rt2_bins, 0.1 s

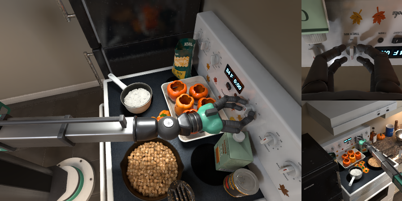R 1135 -175 235, 100 0 0, 0 100 0, 26, tips 18 -21 147, 18 21 146, -18 21 146, -18 -20 146. Camera 827 -377 683, 5 58 -81, 98 -20 -8

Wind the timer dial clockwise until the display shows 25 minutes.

0 128 128 128 128 128 128 214 128 132 128 128 124 128 128 125 128 128 131 128
